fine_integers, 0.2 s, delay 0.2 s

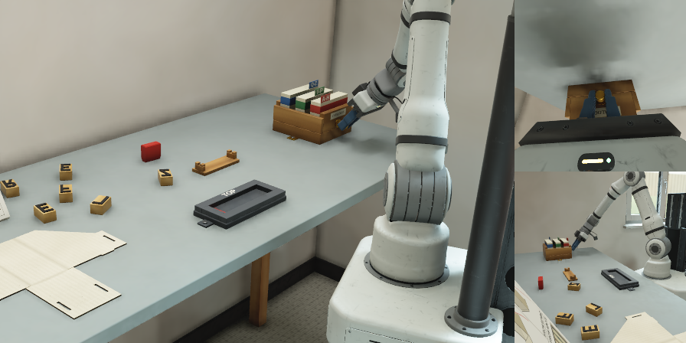R 307 -469 46, 61 -19 -77, 32 95 2, 17. Camera -70 1293 643, 30 -87 -38, -94 -34 4
30677,-46913,4608,4105,24180,-1172,1658

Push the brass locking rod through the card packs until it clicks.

31820,-47315,4587,4092,24158,-1190,782
